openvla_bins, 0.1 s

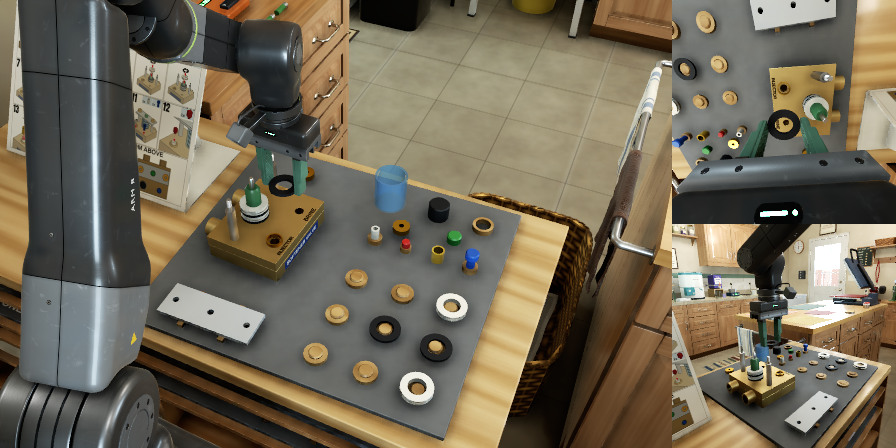R -80 -66 1044, 1 71 70, -90 -31 32, 46. Base. Camera 1677, -1 -71 -71

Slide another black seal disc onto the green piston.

118 122 131 128 128 128 93 128 128 128
